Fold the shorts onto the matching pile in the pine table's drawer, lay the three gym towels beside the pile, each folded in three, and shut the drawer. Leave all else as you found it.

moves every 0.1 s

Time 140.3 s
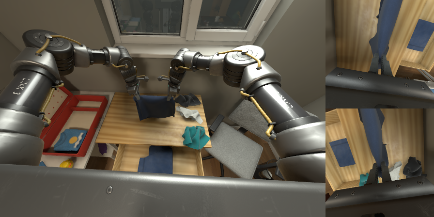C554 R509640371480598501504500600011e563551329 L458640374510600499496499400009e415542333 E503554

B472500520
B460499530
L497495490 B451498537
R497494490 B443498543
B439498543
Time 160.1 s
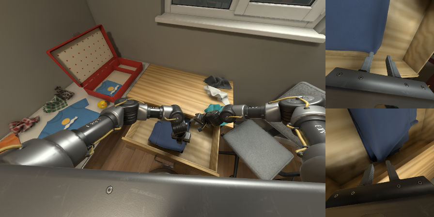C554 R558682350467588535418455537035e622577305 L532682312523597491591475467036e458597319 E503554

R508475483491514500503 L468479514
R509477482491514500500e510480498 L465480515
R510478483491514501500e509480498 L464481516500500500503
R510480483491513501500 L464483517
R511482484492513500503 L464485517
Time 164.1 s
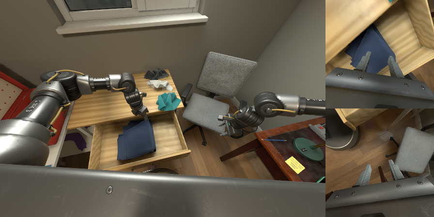C554 R588654321489598515502485599050e643554287 L466659347511599500579492439049e405570328 E503554

R498500501
L497500500
hold
hold
hold
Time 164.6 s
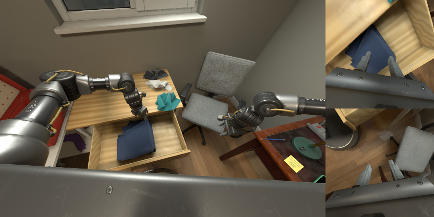C554 R588654321490598515502486599050e644555288 L466659347511599500579492439049e405570328 E503554

R495500506501503501500 L499499498501501499500
R488501514501507502497 L497499497501502498500
R480502523502511503500 L495499496502504497500
R475502529503514504500 L494499495503505496503
R474502531503516505500 L493498493503505495500
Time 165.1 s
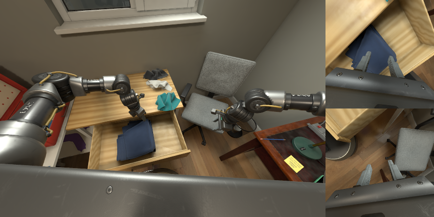C554 R580655331488597520520483597047e639556294 L464658345516599503575490435049e400571326 E503554

R474503532504517505500 L493498492503505495500
R475504532504516505500 L492498492503506495500
R475505533503516505497e478508521 L492498492503506495500
R475505533503516505500e477506521 L491497492503505495500
R475505533504516505500 L490497492503505495500
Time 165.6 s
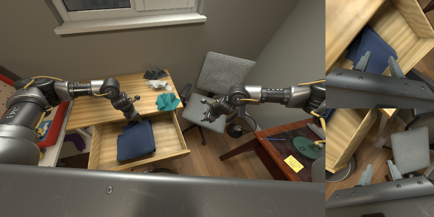C554 R567657348486595529548481585044e627561305 L460657341525597507567488427052e388571320 E503554

R476506533504517505500 L490497491503506495500
R477506532504516505500 L490497490502506495503
R477506533504516505500 L490497490502505495500
R478506533503516505496 L489497491503505495500
R478507534503516505500 L488498490503506495500
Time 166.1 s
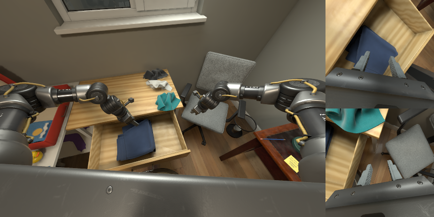C554 R555661366488592538573482566044e614568314 L454655336534594509558486420055e377572312 E503554

R479507533503516505495e471510514 L488498490503506495500
R479507533504515505500 L489497490505507493500
R479507533504513506500 L489496490507508491500
R479509533503511506500 L488496489509509490500
R479510533503511507500 L487495489509509489503
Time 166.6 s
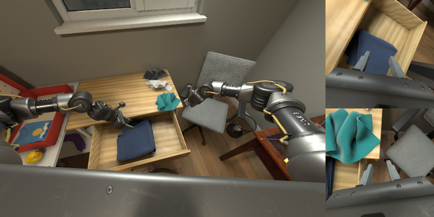C554 R543665383489588545588488546039e599574319 L448654330548587513545489411055e363572299 E503554

R480511533503511507497 L486495488509510489500
R480512534503511507500 L486495488510510489504
R481511535503511507500 L486495488510510489500
R481512533503510507500 L485495487509509489500
R485510527503508506500 L486496489507508491500
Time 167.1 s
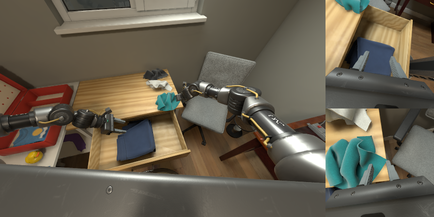C554 R533671400487585551596498528036e581583322 L441651324566574517527497404059e352571280 E503554

R490507520502506504500 L490497492506506493500
R496504511501504502500 L495498496
hold
R500500501501500500500
hold
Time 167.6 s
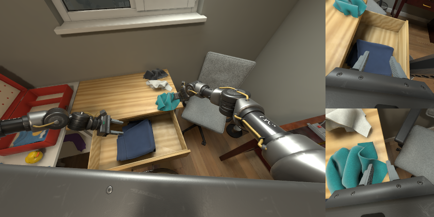C554 R531673404487584553597500523036e573586321 L439651323570570517523500403059e349570276 E503554

hold
R501506500
R501512500
R501513500
R501509500
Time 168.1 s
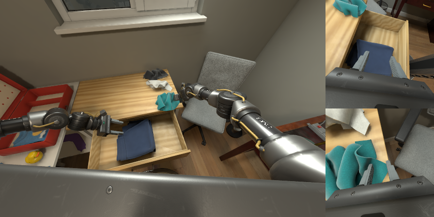C554 R532677404487584553597500523036e570589321 L439651323570570517524500403059e349570276 E503554

R500507500
R500506499
R500504499500500500497
hold
R500502500500500500490
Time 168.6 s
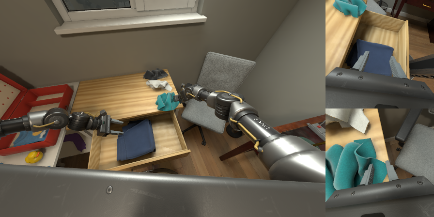C554 R532679405487583554597500523027e569590320 L439651323570570517524500403059e349570276 E503554

hold
R501502500500500500510
hold
hold
R500502499499500500491
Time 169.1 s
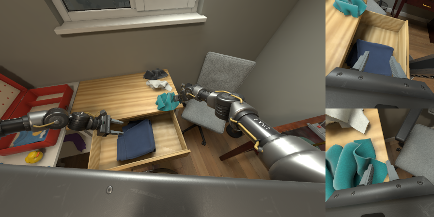C554 R532679405487583554597500523035e569590320 L439651323570570517524500403059e349570276 E503554

R499502499
R498502499500500500490e496497502
R498502499500500500490e497497501
R498502499499500500490e497500500
R498502499499500500492e497501500
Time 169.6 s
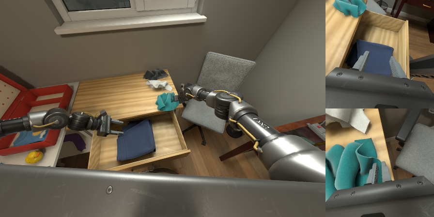C554 R531679404487583553597500523007e568589321 L439651323570570517524500403059e350570276 E503554

R497502499500500499494
R497502499
R497502498
hold
hold
hold
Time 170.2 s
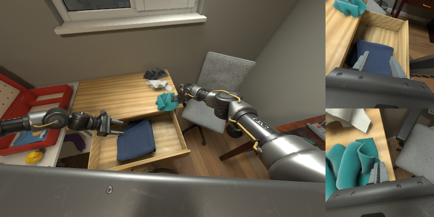C554 R530679404488583554597499523004e568589321 L439651323570570517524500403059e349570276 E503554

R498494498
R497485497500500501500
R495472497501500501500
R494465495
R492461494501500500500
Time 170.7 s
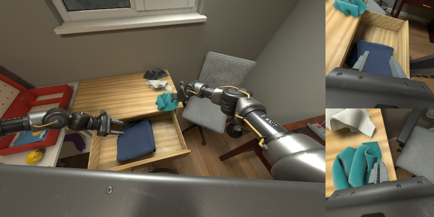C554 R528671402487583555597500523004e575584322 L439651323570570517524500403059e349570275 E503554

R490463493 L500500499
R487464493e507478506
R485464493e503478506
R484464492e500479506
R484464491e499481505
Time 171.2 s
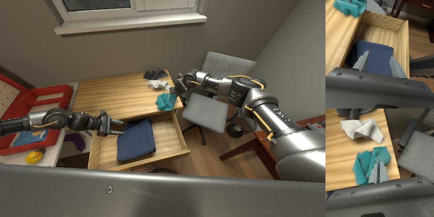C554 R521650398487582555597500523004e579573325 L439651323570570517524500403059e349570276 E503554

R484465490e497481505
R485465490501500500500e500482504
R486464490504500501500e503484503
R488463491508500502500e507486501
R489464489509500502500e508487501
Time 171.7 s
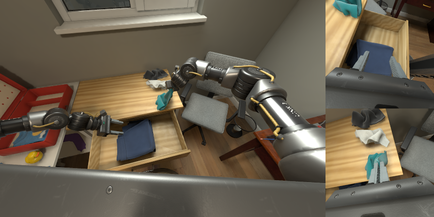C554 R514632393486579560597500523004e580565327 L439651323570570517524500403059e350570276 E503554

R489463488509500502500e508486502
R490463486509500502500e505488501
R490464487509500502500e503488501
R492471488508500502500e502490501
R494479491506500501500e500492502
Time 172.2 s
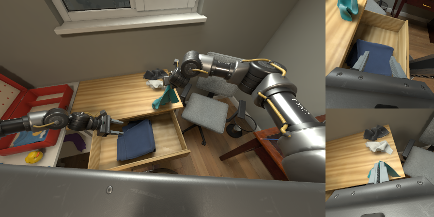C554 R509613387483568572597500523004e583559327 L439651323570570517524500403059e350570276 E503554

R498489495e500494502
R499496499
hold
hold
hold
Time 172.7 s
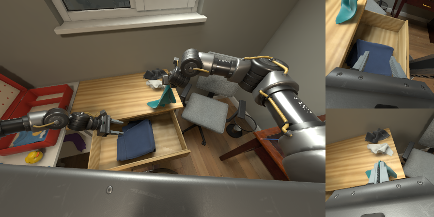C554 R508611386483566573597500523004e582557328 L439651323570570517524500403059e349570275 E503554

hold
hold
R501500499
hold
hold
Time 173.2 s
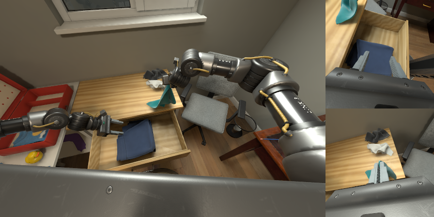C554 R508611386483566573597500523004e582557328 L439651323570570517524500403059e349570276 E503554

hold
hold
hold
hold
hold
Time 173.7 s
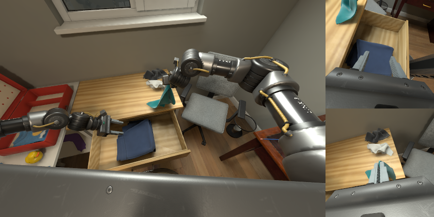C554 R508611386483566573597500523004e582557328 L439651323570570517524500403059e349570276 E503554

hold
hold
hold
hold
hold
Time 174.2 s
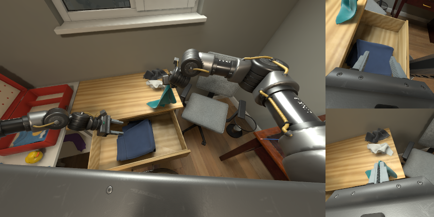C554 R508611385483566573597500523004e582557328 L439651323570570517524500403059e349570276 E503554

R501498499 L500498500
R501493499e502493500 L500493500e500491502
R500485500e502486500 L500486500e500483502
R500477500e501478500 L501478500e500477501
R500473499e501475500 L501473499e500475499
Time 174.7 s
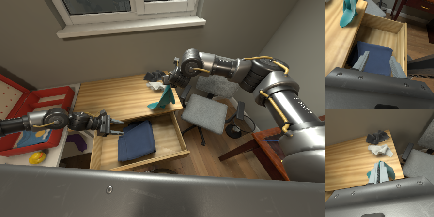C554 R508610385483566573597500523004e582558327 L439650323570570517524500403059e349571276 E503554

R500471499e500473500 L500470499e499474499
R500472500e500474500 L500473500e499474499
R500475500e501475500 L500476500e500476500
R500476500e501476500 L500476500e500476500
R500476500e501476500 L500476500e500476500
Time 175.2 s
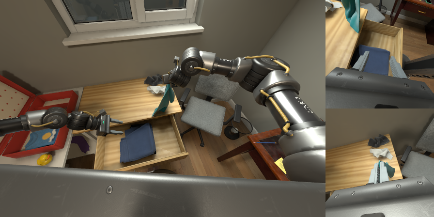C554 R508609385483566573597500523004e582558327 L439649323570570517524500403059e349570275 E503554

R500476500e501476500 L501476500e500476500
R500476500e501476500 L501477499e500477500
R500480499e501479500 L500481499e501478501
R500488499e502485499 L500488500e501484502
hold
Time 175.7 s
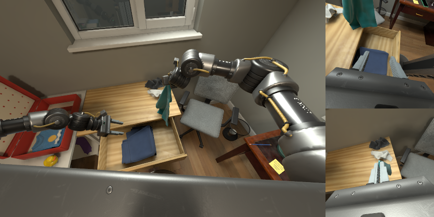C554 R508611385483566573597500523004e582558328 L439652323570570517524500403059e350570276 E503554

L500499500
hold
R500498501
hold
hold
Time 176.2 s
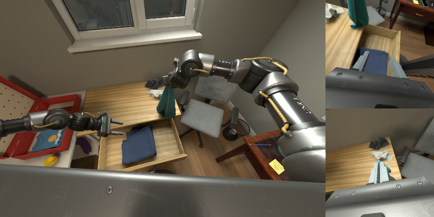C554 R508611386483566573597500523004e582558327 L439652323570570517524500403059e350570276 E503554

hold
R500499493500498501500
R498499485501496501500
R497499476501494501500
R496498470501493500500
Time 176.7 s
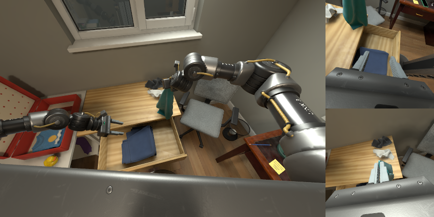C554 R508611378478565573596500529004e585559327 L439652323570570517524500403059e350570276 E503554

R496497467501492500500e509500499
R495498467501491501500e509498497
R495499467501491501500
R495498467501491500500
R496499467501492500500
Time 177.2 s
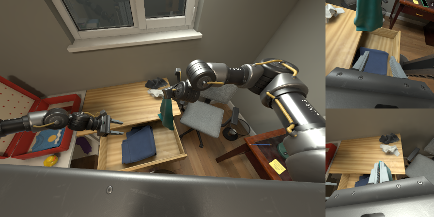C554 R505609361466563570590500543004e589558326 L439651323570570517524500403059e349570276 E503554

R496498468501492501500
R496499473501493501500
R497499481501495500500
R499500490
R499499496500499500500
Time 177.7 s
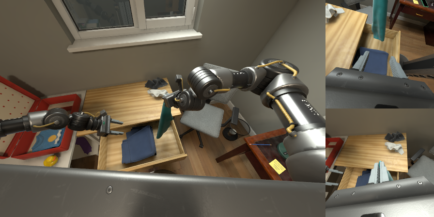C554 R504609351460562568586500551004e589558326 L439651323570570517524500403059e349570276 E503554

hold
hold
hold
hold
hold
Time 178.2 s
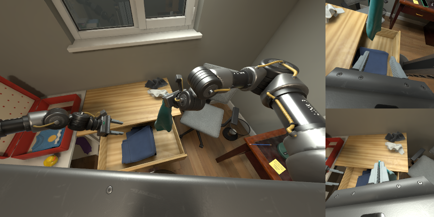C554 R504609351460562567586500551004e589558326 L439651323570570517524500403059e349570276 E503554

hold
hold
hold
hold
hold
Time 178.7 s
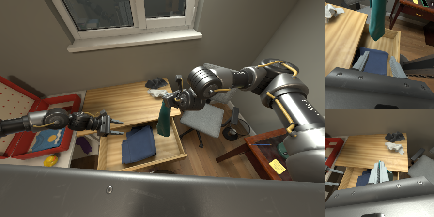C554 R504609351460562567586500551004e590558326 L439651323570570517524500403059e349570276 E503554

hold
hold
hold
hold
hold
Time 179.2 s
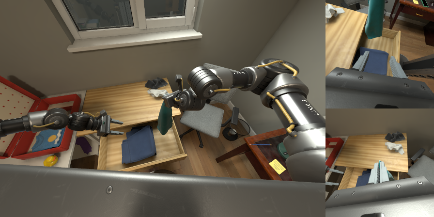C554 R504609351460562567586500551004e590558326 L439651323570570517524500403059e349570276 E503554

hold
hold
hold
hold
hold
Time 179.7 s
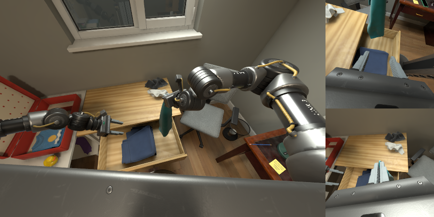C554 R504609351460562567586500551004e590558326 L439651323570570517524500403059e349570276 E503554

hold
hold
hold
hold
hold
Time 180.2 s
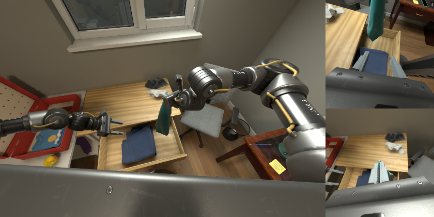C554 R504609351460562567586500551004e590558326 L439651323570570517524500403059e349570276 E503554

hold
hold
hold
hold
hold
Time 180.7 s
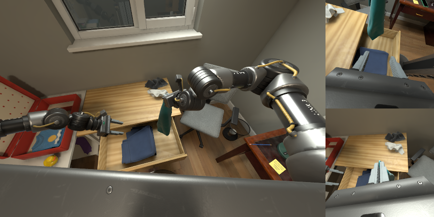C554 R504609351460562567586500551004e590558326 L439651323570570517524500403059e349570276 E503554

hold
hold
hold
hold
hold
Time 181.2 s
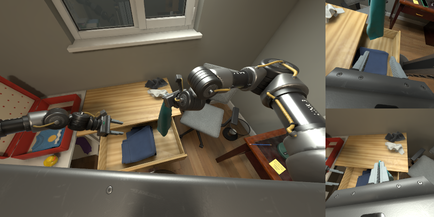C554 R504609351460562567586500551004e590558326 L439651323570570517524500403059e349570276 E503554

hold
hold
hold
hold
hold
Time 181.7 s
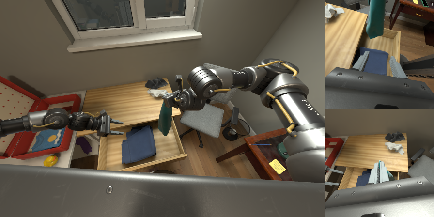C554 R504609351460562567586500551004e590558326 L439651323570570517524500403059e349570276 E503554

hold
hold
hold
hold
hold
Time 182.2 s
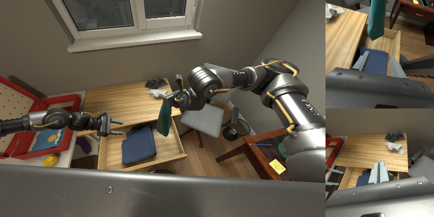C554 R504609351460562567586500551004e590558326 L439651323570570517524500403059e349570276 E503554

hold
hold
hold
hold
hold
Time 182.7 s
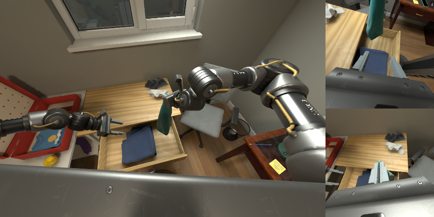C554 R504609351460562567586500551004e590558326 L439651323570570517524500403059e349570276 E503554

hold
hold
R501500499500497499500 L501500501500500499500
R501500498501494498500 L503501503500500498500
R502499498503490496500 L505501504501500497500
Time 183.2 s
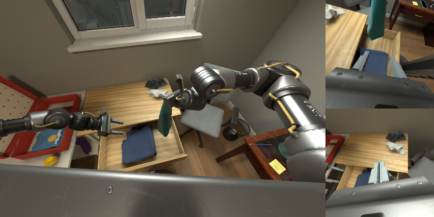C554 R504609351457562566583498556004e592559325 L440651324571568517523500403059e350570276 E503554

R502499497503487495500 L506501505501500497500
R502500496503486494500 L506502506501500497500
R501499496503485494500e520505492 L506503506501500496500
R501499495503485494500e520504493 L506503506501500496500
R502499496504485495500e519504491 L506502506501500496500
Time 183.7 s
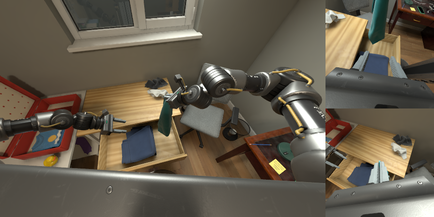C554 R504609349448564557565486574004e602563321 L442652327575564518523500403059e351573278 E503554

R502500496504486495500e515504492 L506502506501500496500
R502500496503486494500 L506502505501500497500
R502499495503485494500 L506502506501500497500
R502500495503485495500 L506502506501500496500
R502500496503486495500 L506502506501500496500
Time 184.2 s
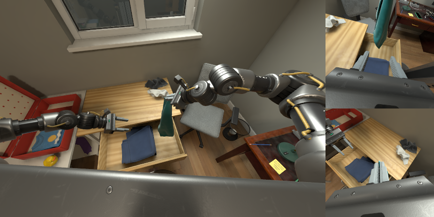C554 R505609347441566546542476587004e608564318 L445653330579558519523500403059e353576280 E503554

R502500496503486494500 L506502506501500496500
R503500496503486494500 L506503505501500496500
R503500496503486494500 L505503506501500496500
R502500495503485494500 L506502506501500496500
R502500495503485494500 L506502506501500497500
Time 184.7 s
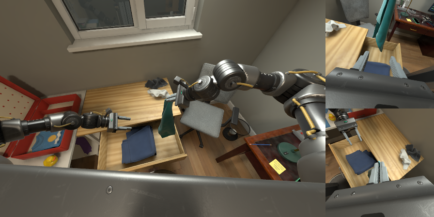C554 R507609344438571535515468593004e611562317 L449655333583552520523500403059e355579282 E503554

R503500496503486494500 L506502505501500497500
R503500496503486494500 L506503506501500496500
R503500496503486494500 L506502505501500496500
R503500496503486494500 L506502506501500497500
R503500496502489495500 L504502505500500497500
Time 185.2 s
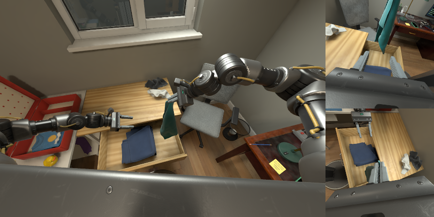C554 R508609343439575524491463592004e611558317 L451656336586547520523500403059e358583284 E503554

R502500497502492497500 L503501503
R501500498501495498500 L502500501
hold
hold
L500500500
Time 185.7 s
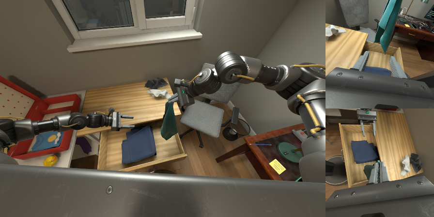C554 R509609342439577521482462591004e611557317 L452656336587546520523500403059e358584284 E503554

hold
hold
hold
hold
hold
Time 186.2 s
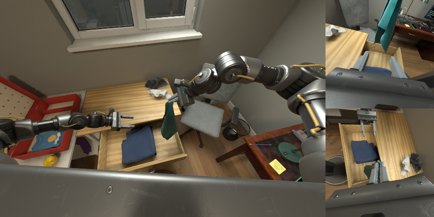C554 R508609342439577521482462591004e611557317 L452656336587546520523500403059e358584284 E503554

hold
hold
hold
hold
hold
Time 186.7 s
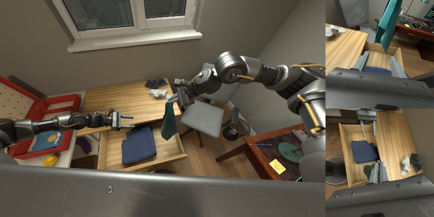C554 R508609342439577521482462591004e611557317 L452656336587546520523500403059e358584284 E503554

hold
hold
hold
hold
hold
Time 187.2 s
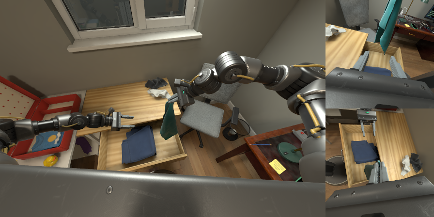C554 R508609342439577521482462591004e611557317 L452656336587546520523500403059e358584284 E503554

hold
hold
hold
hold
hold
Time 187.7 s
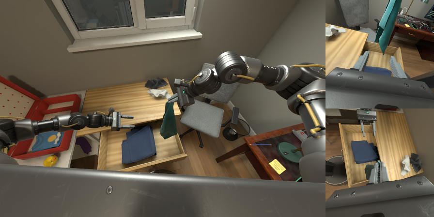C554 R508609342439577521482462591004e611557317 L452656336587546520523500403059e358584284 E503554

hold
hold
L508499501500497500500
L517497501500494501493e504503504
L528496501499491503500
L535494503499489504489
